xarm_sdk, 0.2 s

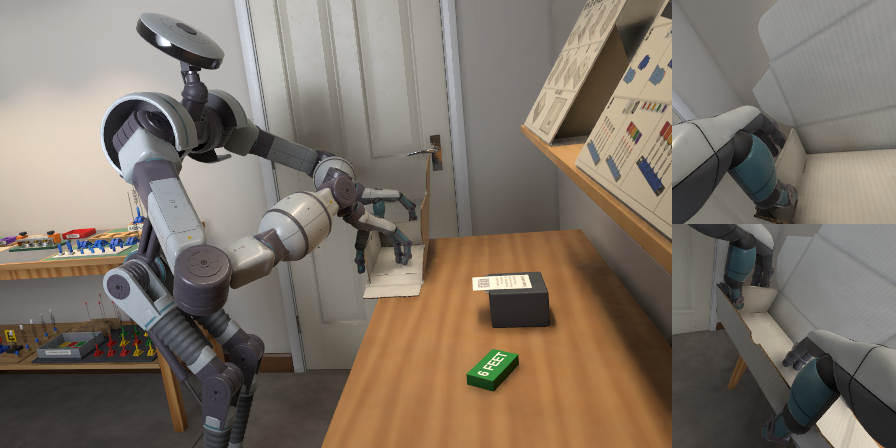R 615 -37 22, -2 3 -100, 85 52 0, 100, tips 23 -1 153, 30 116 155, 5 122 152. L 655 180 65, 35 6 -93, -81 -49 -33, 59, tips 17 -16 153, 32 -93 155, 6 -96 155. Base. Camera 871 -1488 495, -24 94 -23, 97 22 -13
right.set_servo_cartesian([614.6, -37.0, 22.1, -180.0, -2.3, 121.3])
right.set_gripper_position(713)
right.move_thumb(23.2, -1.3, 153.1)
right.move_index(30.2, 116.4, 155.1)
right.move_middle(4.7, 121.5, 152.4)
left.set_servo_cartesian([654.5, 179.7, 65.2, -160.3, -7.0, -61.3])
left.set_gripper_position(420)
left.move_thumb(17.3, -15.5, 153.1)
left.move_index(32.5, -93.2, 154.7)
left.move_middle(5.9, -96.4, 154.6)
base.move(0.0, 0.0, 0.0)

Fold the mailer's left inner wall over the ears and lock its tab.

right.set_servo_cartesian([611.9, -39.3, 7.6, -176.3, -3.6, 121.6])
right.set_gripper_position(606)
right.move_thumb(21.5, 0.4, 153.3)
right.move_index(30.1, 115.8, 155.2)
right.move_middle(6.2, 115.3, 154.6)
left.set_servo_cartesian([655.3, 178.7, 85.0, -163.9, -9.4, -58.8])
left.set_gripper_position(324)
left.move_thumb(-0.7, -21.5, 149.1)
left.move_index(35.2, -90.5, 154.4)
left.move_middle(5.9, -96.6, 154.7)
base.move(0.2, -0.1, 0.0)
